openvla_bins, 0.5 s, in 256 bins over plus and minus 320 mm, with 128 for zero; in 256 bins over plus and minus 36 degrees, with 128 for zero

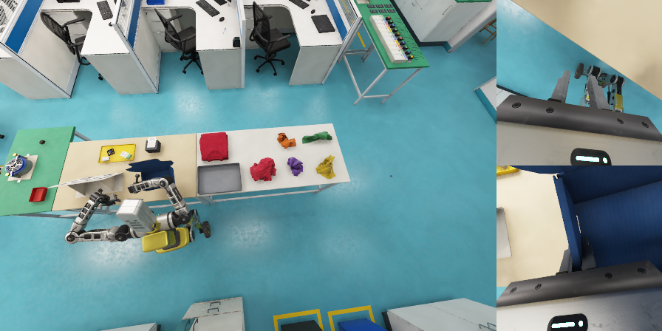R -913 143 1525, -15 -16 98, 97 -20 11, 9. L -1086 300 1422, -4 34 94, 91 -38 17, 32. Base. Camera 1682, 4 -34 -94

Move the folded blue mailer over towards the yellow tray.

128 128 128 129 129 130 16 128 128 128 128 128 128 75 128 128 103
